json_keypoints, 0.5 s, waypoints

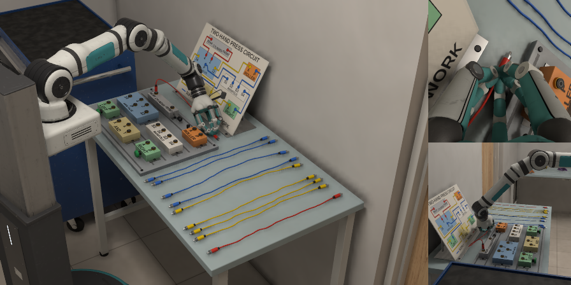R 684 -79 17, -14 -64 -76, -88 44 -20, 2, tips 0 -9 145, 9 -3 145, 6 7 145, -5 8 144, -9 -3 145. Base. Camera -769 -1561 1346, 58 59 -55, 71 -70 0
{"arm": {"points": [701.7, -2.1, 107.4, 694.0, -83.5, 18.9, 674.7, -74.0, 14.5], "thumb": [0.0, -8.8, 144.8], "index": [9.0, -3.1, 144.7], "middle": [5.5, 7.0, 144.6], "ring": [-5.2, 7.7, 144.4], "little": [-9.0, -3.2, 144.6]}, "base": [0.0, 0.0, 0.000]}

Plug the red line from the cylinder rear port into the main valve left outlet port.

{"arm": {"points": [701.4, -1.3, 122.1, 692.9, -82.4, 33.5, 675.3, -73.7, 29.4], "thumb": [0.0, -5.8, 144.0], "index": [4.0, -1.1, 142.8], "middle": [2.5, 2.9, 142.8], "ring": [-3.3, 3.7, 142.5], "little": [-4.0, -1.2, 142.7]}, "base": [0.0, 0.1, 0.000]}
